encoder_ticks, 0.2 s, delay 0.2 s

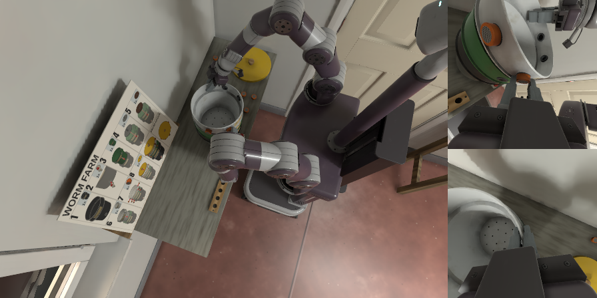R joints -4 31 9 112 -94 -15 66, 517 -96 282, 41 29 -87, 59 -81 1, 10. L joints 18 37 18 133 -88 -63 43, 348 73 279, 24 -85 -46, -49 -52 70, 26. Torso joints 803. Base. Camera 225 455 1310, 12 -28 -95, -94 -35 -2
1997,2399,2153,3327,974,1879,2804,10,2251,2468,2254,3560,1050,1334,2542,26,803,0,0,2048

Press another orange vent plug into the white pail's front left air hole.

1997,2399,2155,3327,977,1879,2801,46,2248,2468,2253,3559,1051,1334,2544,46,803,0,0,2048
